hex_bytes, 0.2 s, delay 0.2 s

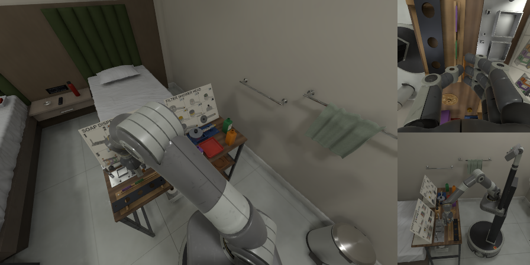R -341 732 378, -1 100 2, -57 -3 82, 0, tips 0 -12 176, 30 10 178, 0 11 178, -30 10 178. Base. Camera 823, 0 74 68, 100 0 0

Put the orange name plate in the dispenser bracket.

9CE8E988D7D67E7807FFF800800800800800800800800800800800800800800800
